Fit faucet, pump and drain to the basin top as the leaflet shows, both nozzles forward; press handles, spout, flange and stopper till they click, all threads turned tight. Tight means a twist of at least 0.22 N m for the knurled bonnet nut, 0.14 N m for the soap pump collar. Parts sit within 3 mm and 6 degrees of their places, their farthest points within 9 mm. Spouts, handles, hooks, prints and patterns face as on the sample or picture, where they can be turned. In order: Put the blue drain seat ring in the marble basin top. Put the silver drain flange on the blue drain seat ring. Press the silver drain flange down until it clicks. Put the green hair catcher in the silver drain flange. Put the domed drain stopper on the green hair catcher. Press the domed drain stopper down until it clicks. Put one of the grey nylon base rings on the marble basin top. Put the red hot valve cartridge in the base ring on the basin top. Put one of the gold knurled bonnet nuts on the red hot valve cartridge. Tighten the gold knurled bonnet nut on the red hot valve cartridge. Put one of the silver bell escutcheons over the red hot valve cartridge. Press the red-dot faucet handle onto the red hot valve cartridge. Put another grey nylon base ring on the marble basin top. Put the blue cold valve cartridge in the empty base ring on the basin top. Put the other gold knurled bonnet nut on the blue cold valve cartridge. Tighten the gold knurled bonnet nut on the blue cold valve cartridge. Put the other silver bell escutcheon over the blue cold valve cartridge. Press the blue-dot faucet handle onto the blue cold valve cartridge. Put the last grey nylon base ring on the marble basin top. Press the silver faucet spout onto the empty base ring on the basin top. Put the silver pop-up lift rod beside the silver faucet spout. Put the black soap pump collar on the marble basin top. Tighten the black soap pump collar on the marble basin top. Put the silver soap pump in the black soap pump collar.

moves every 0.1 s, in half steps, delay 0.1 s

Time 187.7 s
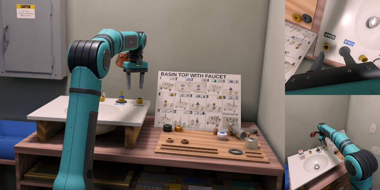C512 R496580645500600500414500449056

R619552458500382500500
R619552458500380500500
R619552458500380500500
R619556458499380498500
R619560458501382497500
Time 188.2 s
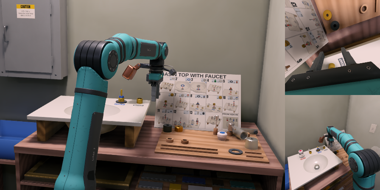C512 R521592637499600500481500402056

R615568459501384497500
R610574462500390500500
R592578467499408498500
R569578474499430498500
R541566483499458498500
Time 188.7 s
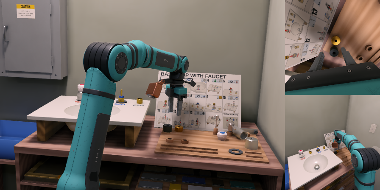C512 R543607630499600500555501416056

R520548492499478498500
hold
R501508497
hold
hold
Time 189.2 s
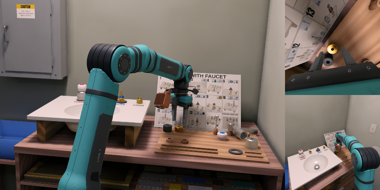C512 R547615628500600500566500425056

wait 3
R497508499
R497520499
R497538499
R497544499
R497540499
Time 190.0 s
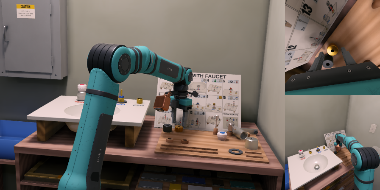C512 R547619628500600500566500425056

R499528498
R499516498
hold
hold
R497496497500500500479
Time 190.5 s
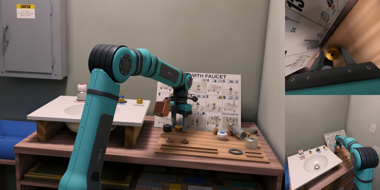C512 R547624628500600500566500425056

hold
hold
R499496498
hold
R499496498500500500493
R497496499500500500504
hold
hold
R499496498
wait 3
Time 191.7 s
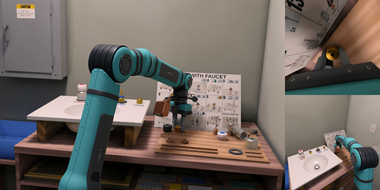C512 R547624628500600499566500425040

R497484499
R496466500
R484436504502498499500
R471410508502494499500
R446396516502490499500
R425392522500486500500
